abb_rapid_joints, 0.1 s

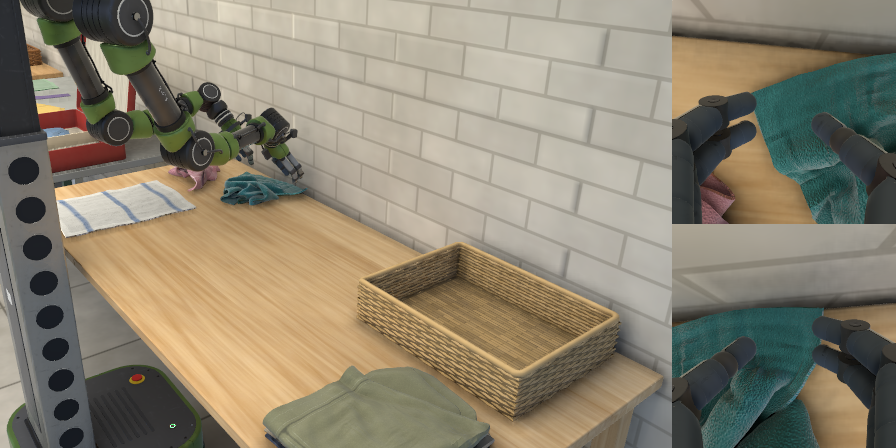R joints -21 23 71 35 -58 89, 683 41 71, 50 2 -87, 3 -100 0, 40, tips 0 -29 145, 12 28 146, -12 28 147. L joints 10 12 89 41 -84 74, 635 243 78, 43 5 -90, 3 -100 -4, 40, tips 0 29 146, 12 -28 147, -12 -28 147. Torso joints 670. Base. Camera -402 -1614 777, 56 73 -41, 80 -60 2
T_ROB_R: MoveAbsJ [-20.9,23.0,70.6,34.6,-57.9,88.9], vmax, fine, tool0;
T_ROB_R: g_MoveTo 40.3;
T_ROB_R: Set_thumb [0.0,-29.2,145.5];
T_ROB_R: Set_index [11.5,28.3,146.3];
T_ROB_R: Set_middle [-11.5,28.1,146.6];
T_ROB_L: MoveAbsJ [10.1,12.4,88.8,41.3,-84.3,74.0], vmax, fine, tool0;
T_ROB_L: g_MoveTo 39.8;
T_ROB_L: Set_thumb [0.0,29.1,145.7];
T_ROB_L: Set_index [11.5,-28.0,146.6];
T_ROB_L: Set_middle [-11.5,-27.6,146.6];
Set_torso [670.4];
Set_base [0.0,0.0,0.0];

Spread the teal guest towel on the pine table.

T_ROB_R: MoveAbsJ [-21.1,23.3,68.3,35.3,-55.3,87.1], vmax, fine, tool0;
T_ROB_R: g_MoveTo 40.5;
T_ROB_R: Set_thumb [0.0,-29.3,145.4];
T_ROB_R: Set_index [11.5,28.4,146.2];
T_ROB_R: Set_middle [-11.5,28.2,146.5];
T_ROB_L: MoveAbsJ [9.6,12.8,85.7,41.8,-77.6,79.3], vmax, fine, tool0;
T_ROB_L: g_MoveTo 39.5;
T_ROB_L: Set_thumb [0.0,29.2,145.7];
T_ROB_L: Set_index [11.5,-28.1,146.6];
T_ROB_L: Set_middle [-11.5,-27.5,146.5];
Set_base [-0.1,-0.1,0.0];
